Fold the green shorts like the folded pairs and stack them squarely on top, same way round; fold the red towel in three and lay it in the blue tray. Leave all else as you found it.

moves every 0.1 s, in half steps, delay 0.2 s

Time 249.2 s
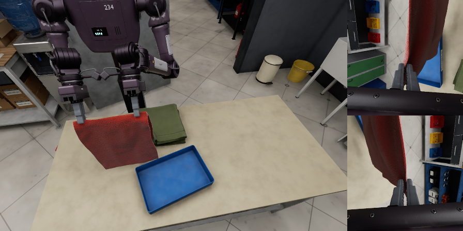C550 R434617338514579440517438423005e382633416 L481617348514579440483561577004e507631445

B525522545
L494496506498498499500 B518515532
R490496505500500500500 B510508518
hold
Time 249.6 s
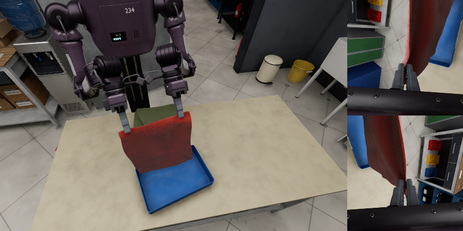C550 R471617330523579443530438427005e403633402 L516618348523579443471561573004e523631448

R490498503
hold
hold
hold
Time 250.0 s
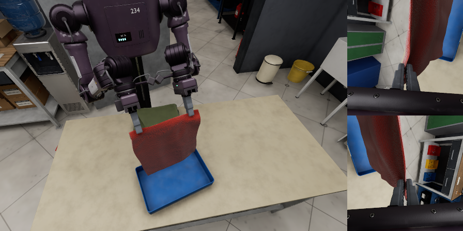C550 R474617331524579443531438428005e405633401 L518617350524578443469562572004e525631448

hold
hold
hold
hold
